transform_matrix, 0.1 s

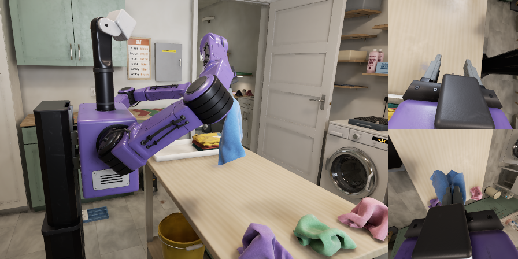R 461 -130 1211, 34 2 -94, 93 12 34, 7. L 475 171 1061, 3 -67 -74, -100 -3 -1, 57. Base. Camera -8 -959 1357, 37 90 -24, 93 -37 2
right matrix: -0.119 0.931 0.344 0.461 0.993 0.120 0.018 -0.130 -0.024 0.344 -0.939 1.211; gripper: 0.007
left matrix: 0.021 -0.999 0.026 0.475 -0.739 -0.033 -0.673 0.171 0.674 -0.006 -0.739 1.061; gripper: 0.057
base: 0.000 0.000 0.000

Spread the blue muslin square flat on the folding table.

right matrix: -0.119 0.931 0.344 0.461 0.993 0.120 0.018 -0.130 -0.024 0.344 -0.939 1.212
left matrix: 0.018 -0.999 0.030 0.478 -0.612 -0.034 -0.790 0.143 0.791 -0.004 -0.612 1.067; gripper: 0.061
